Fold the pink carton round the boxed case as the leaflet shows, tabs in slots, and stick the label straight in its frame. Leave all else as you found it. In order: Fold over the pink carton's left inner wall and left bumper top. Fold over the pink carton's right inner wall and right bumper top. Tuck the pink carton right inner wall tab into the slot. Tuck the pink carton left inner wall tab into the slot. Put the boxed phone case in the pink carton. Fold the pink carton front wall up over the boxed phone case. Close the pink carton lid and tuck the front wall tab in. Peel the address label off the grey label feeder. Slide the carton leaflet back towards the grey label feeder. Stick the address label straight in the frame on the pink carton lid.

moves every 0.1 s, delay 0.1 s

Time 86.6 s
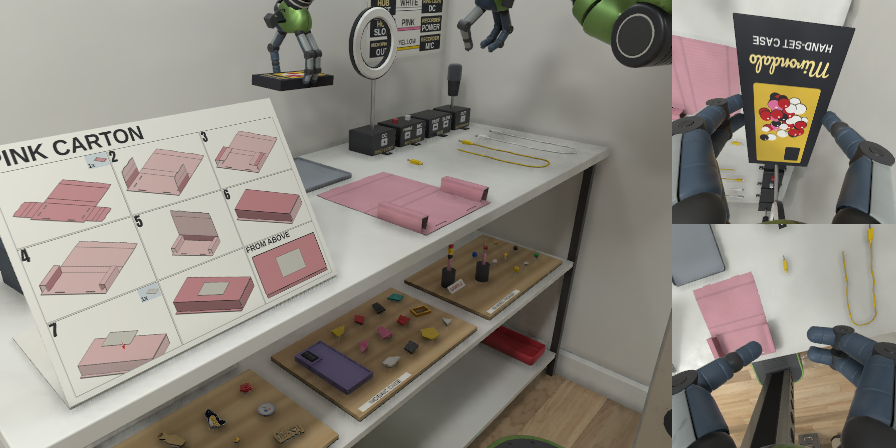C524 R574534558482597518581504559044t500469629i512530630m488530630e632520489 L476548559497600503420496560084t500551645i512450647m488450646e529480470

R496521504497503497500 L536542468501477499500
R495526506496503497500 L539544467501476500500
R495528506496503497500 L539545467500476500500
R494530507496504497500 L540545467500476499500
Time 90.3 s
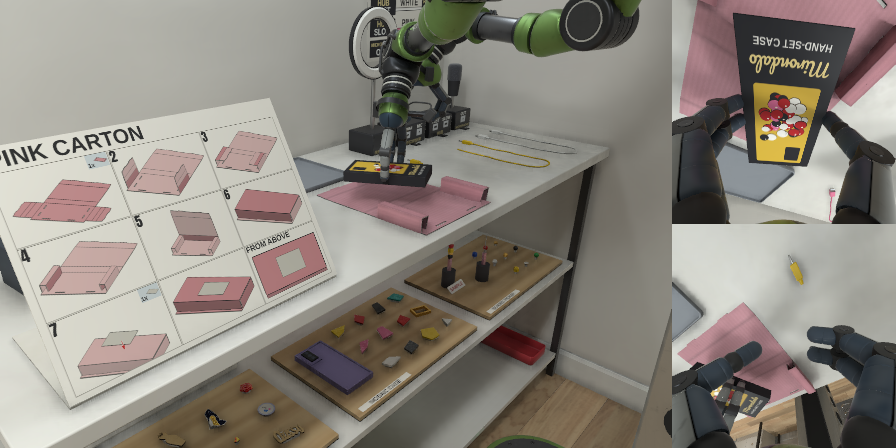C524 R547577574500600500596500529044t500469629i512530630m488530630e615515509 L528588524498600501478500403084t500551645i512450647m488450646e549494464

R484515496500506500500 L513498493501476499500
R484515494500506500500 L513498492501476499500
R485516493500506500500 L513498492503476499500
R484516492500506501500 L514499491507478500500
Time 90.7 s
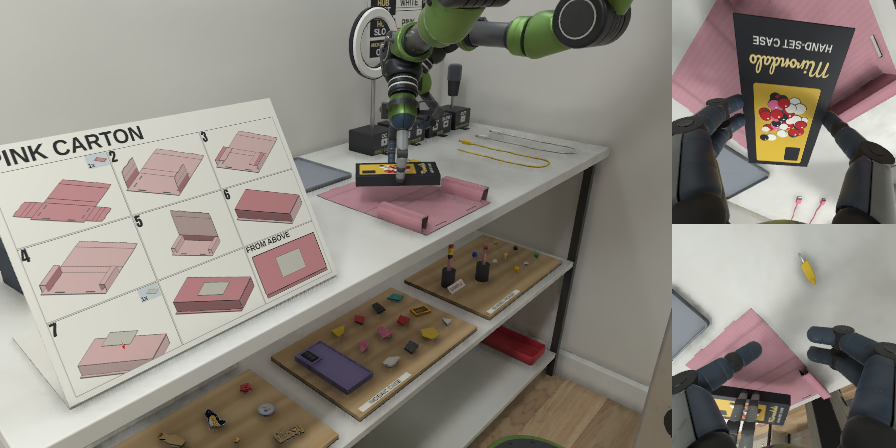C524 R541582573500600500598500522044t500469629i512530630m488530630e613514510 L532588522498600502505502400084t500551645i512450647m488450646e549497461

R484516492501506501500 L515500489511479501500
R484516492501506501500 L517500488512479501500
R485516492501506500500 L518499487510478500500
R485516493500506500500 L519499487506478499500
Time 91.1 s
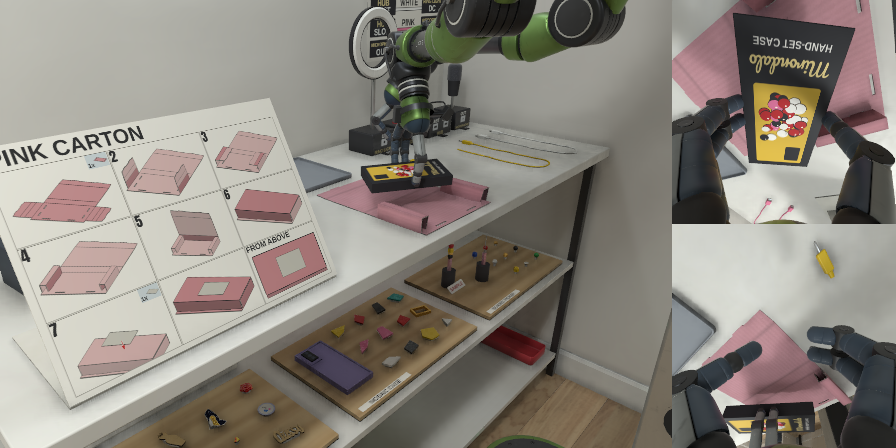C524 R536588571500600500599500515044t500469629i512530630m488530630e610513510 L537588520495599513529514405084t500551645i512450647m488450646e553507447

R485516493500506500500 L520500487503477497500
R484516493500506500500 L520500488500477496500
R484516493501506500500 L519500488498477496500
R484515492501505500500 L519500488496477496500
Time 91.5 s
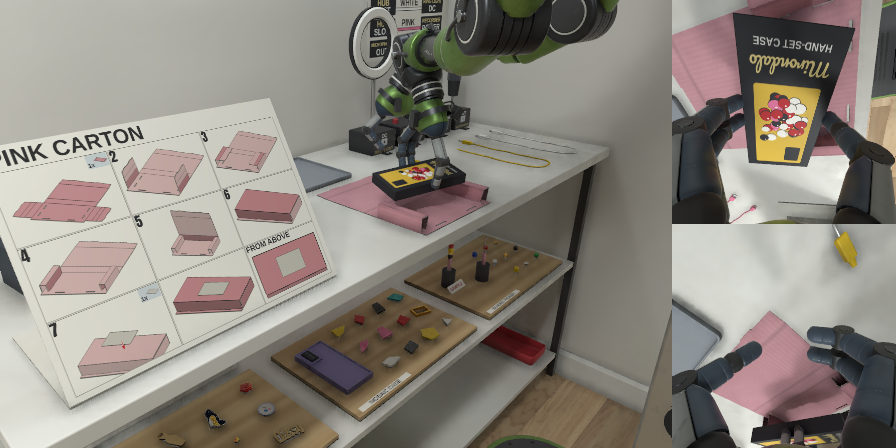C524 R531594569500600500600500508044t500469629i512530630m488530630e607512512 L544588516495599513553514416084t500551645i512450647m488450646e554510441

R486515492500505501500 L518500488494478497500
R488512493500504501500 L516500490493481497500
R491509495500504501500 L512499493494486498500
L508499496496491498500
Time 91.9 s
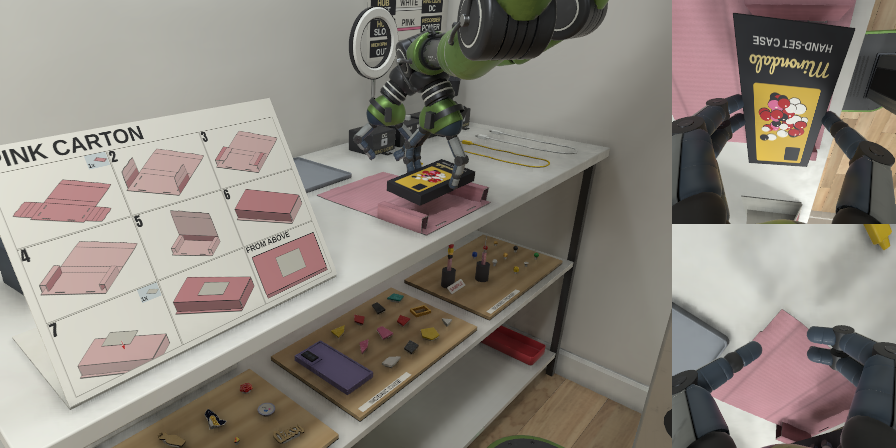C524 R527598567500600500600500504044t500469629i512530630m488530630e604511512 L549588513495600506569508428084t500551645i512450647m488450646e555511440

R498502498
hold
hold
hold
L500507500497500500500
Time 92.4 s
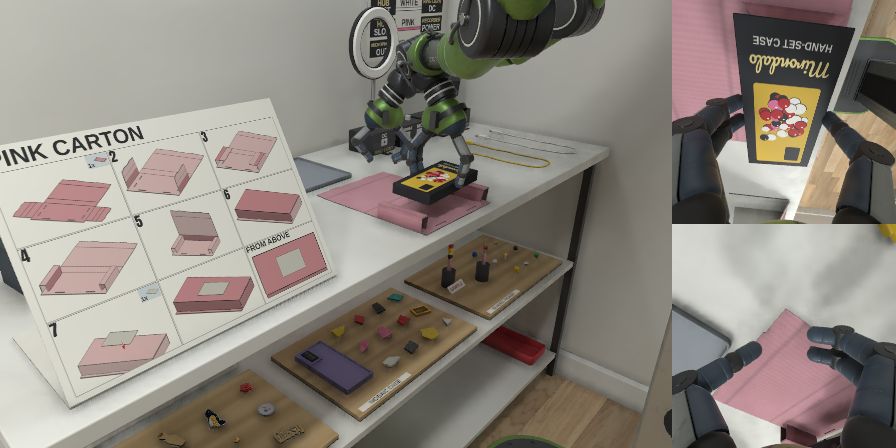C524 R526599567500600500600500502044t500469629i512530630m488530630e603510513 L550588513497600503573505432084t500551645i512450647m488450646e555511440

L500515501494500499500
L500522502494499499500
L500524501496499500500
L500521500498500500500
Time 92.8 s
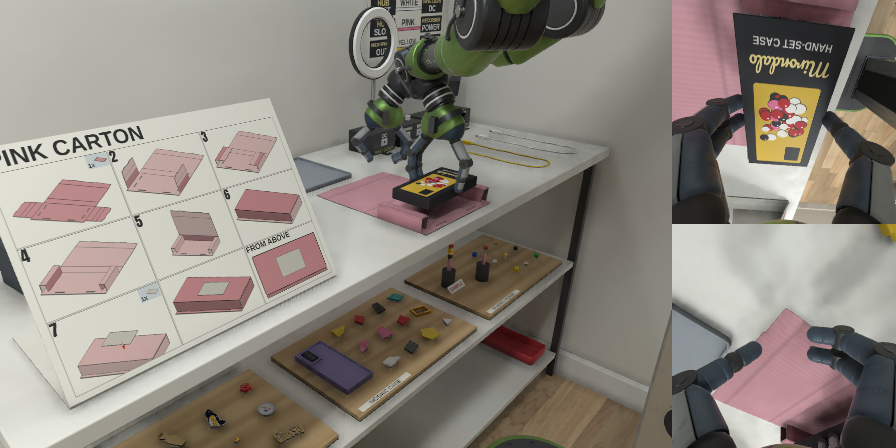C524 R526599567500600500600500502044t500469629i512530630m488530630e603510513 L550592513497600498573501432084t500551645i512450647m488450646e554508446

L501517499
L501512498
L501508498
hold
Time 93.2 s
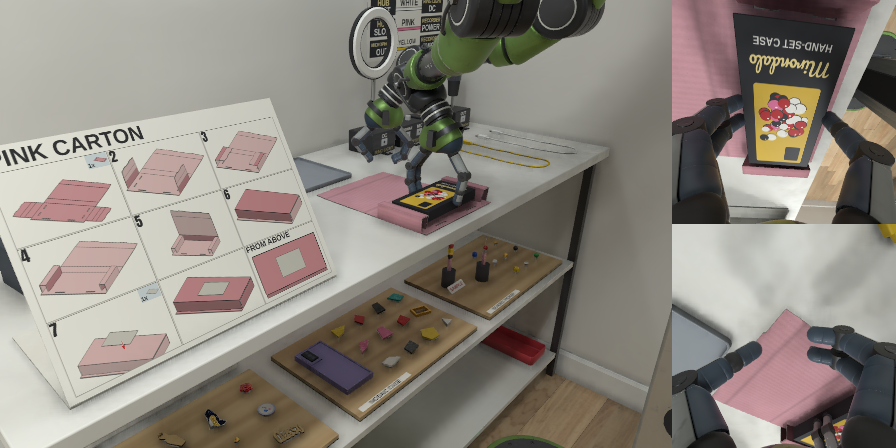C524 R526599567500600500600500502044t500469629i512530630m488530630e603510513 L550599513497600496573499432084t500551645i512450647m488450646e553504451

L500501499
hold
hold
hold
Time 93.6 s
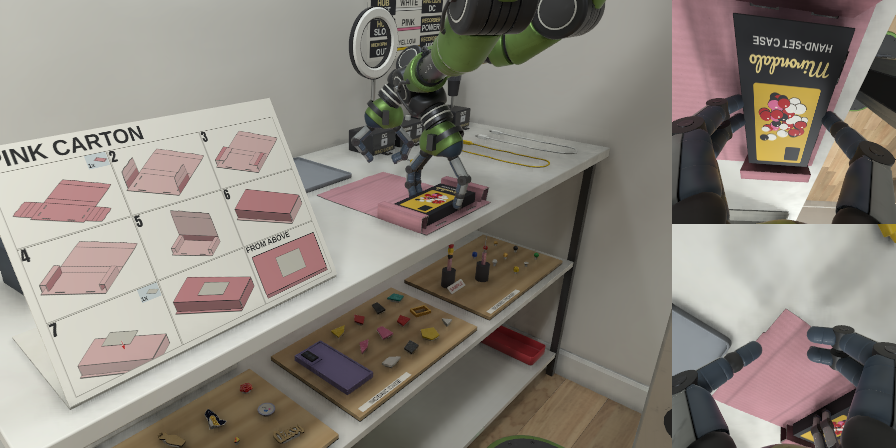C524 R526599567500600500600500502044t500469629i512530630m488530630e603510513 L550600513497600496573499432084t500551645i512450647m488450646e553504452

R500500499500500499500 Lt500487500i500511500m500510500
R500501499 Lt500496500i500504500m500503500
R500502499500500498500 Lt500501500i500499500m500499500
R500502499 L500498499t500502500i500498500m500498500
R499502499501500498500 L500492499t500503500i500497500m500497500
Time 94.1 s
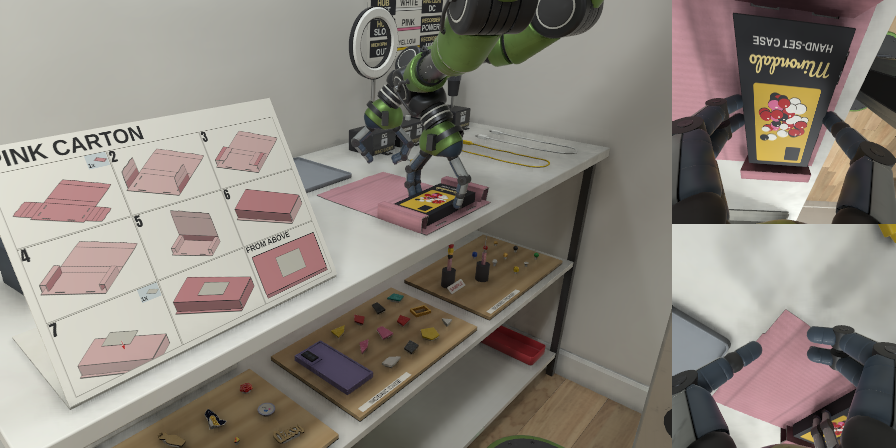C524 R526600567501600500600499502044t500469629i512530630m488530630e602510513 L550600513497600496573500432086t500552645i512449646m488449646e553504452

R500503499 L502487497t500504500i500496500m500496500
R500503499500499498500 L511486486503500502500t500506500i500494500m500494500
R500503500500499498500 L521490473506501503500
R500502500500500498500 L528496463508501504500t500502500
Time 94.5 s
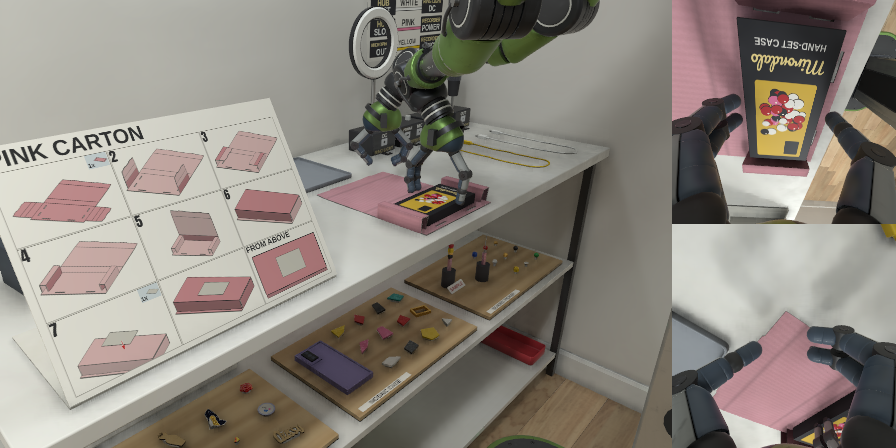C524 R526601567503600500600497503044t500469629i512530630m488530630e600509515 L552597512496600498573501432097t500558645i512444647m488444647e556509443

R500502499501500498500 L530502461508501504500m500499500
R500503499501500498500 L522509471506501503500
R500503499500500498500 L512513483
R499503501500500498500 L504515494502500500500
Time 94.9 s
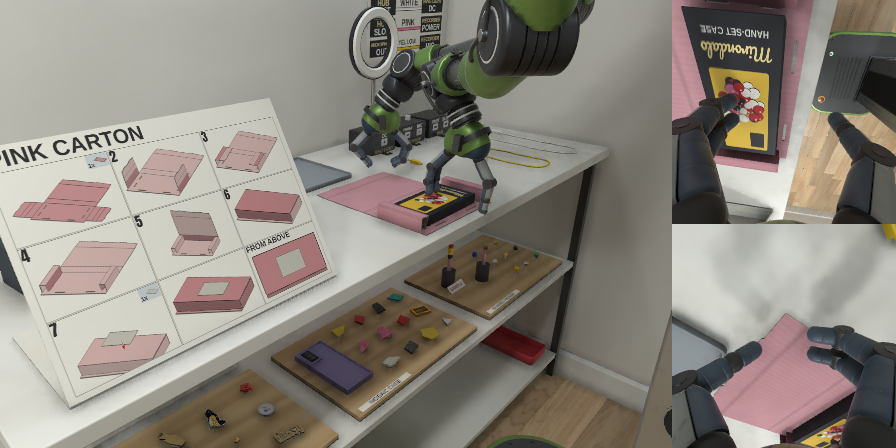C524 R526602567505600501600495503044t500469629i512530630m488530630e598507516 L560598501492600506572510432100t500559645i512442647m488442647e560516428

R499503501 L502514498
L501510499
hold
L500508498
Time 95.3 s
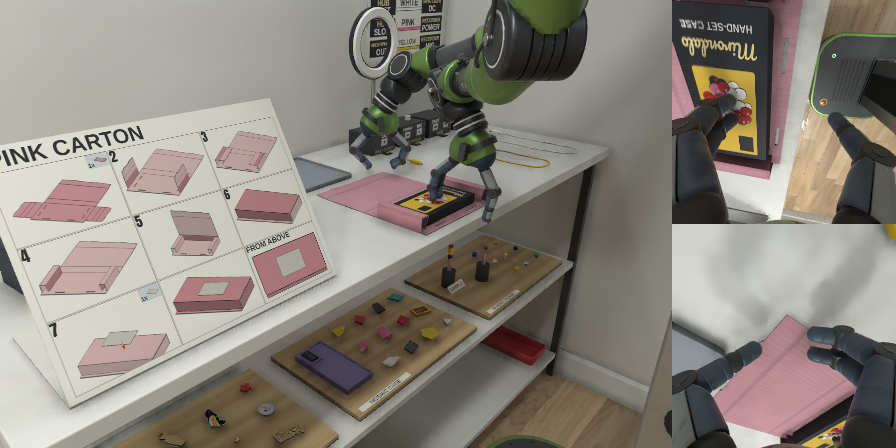C524 R526603567507600501600493503044t500469629i512530630m488530630e597506517 L561600501490599509572513432102t500559645i512440646m488440646e560516426

Li500502501m500502501
Li500503502m500503502
Lm500504502
Li500504502
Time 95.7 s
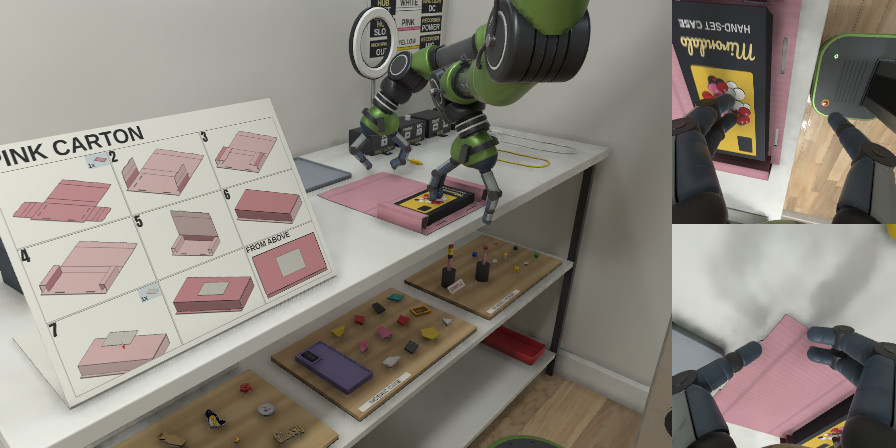C524 R526603567507600501600493503044t500469629i512530630m488530630e597506517 L561600501490599510572514432102t500559645i512440646m488440646e561516426

hold
Lm500505501
R500500501 Li500505502
Lm500505502
Lm500505502
hold
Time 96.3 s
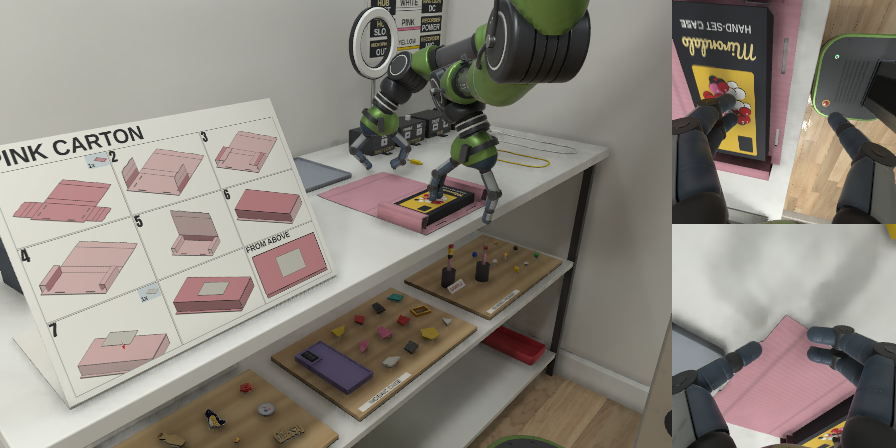C524 R526603568507600501600493503044t500469629i512530630m488530630e597506517 L561600501489599510572515433101t500559645i512441646m488441646e561516426

Li500505501m500506501
Li500506501
R500501500
R500504499
R501507499
R501509499
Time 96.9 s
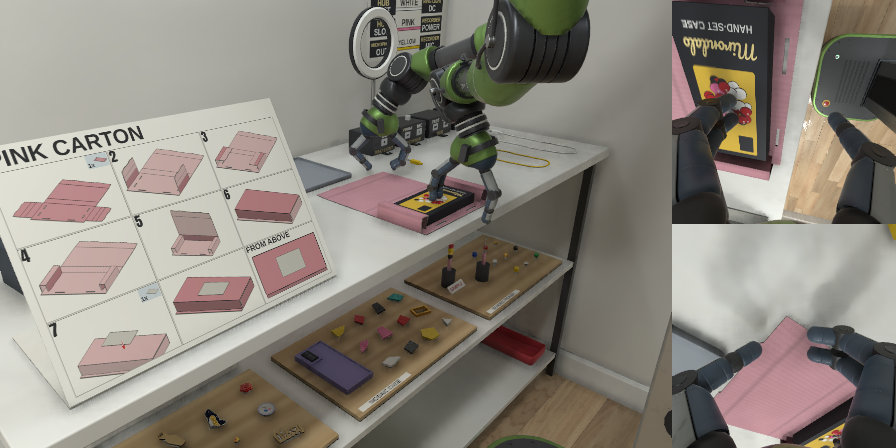C524 R526604568507600501600493503044t500469629i512530630m488530630e596506518 L561600501489599510572515433101t500559645i512441646m488441646e561516426

R501509499 Lm500506501
R502507498 Lm500506502
R503505497 Li500506502m500507502
R504503496
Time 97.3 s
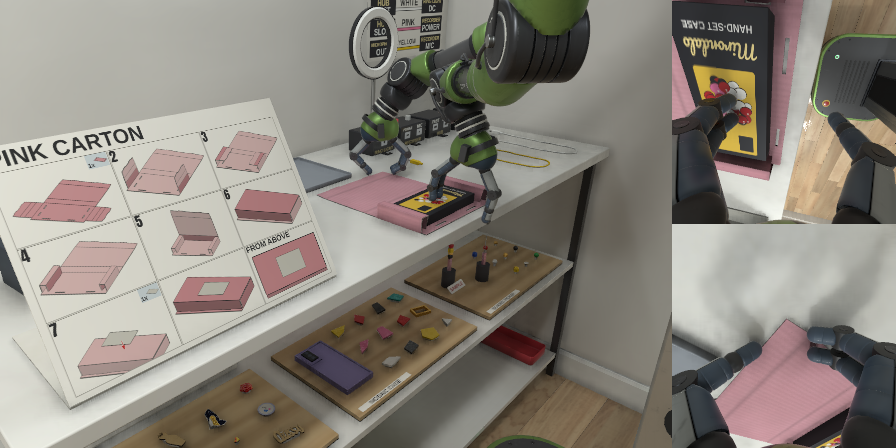C524 R526607567507600501600493503044t500469629i512530630m488530630e595504519 L561600501489599510572515433101t500559645i512441646m488441646e561516426

R504501495
R505501494 Li500507501
R505500494
R504499494
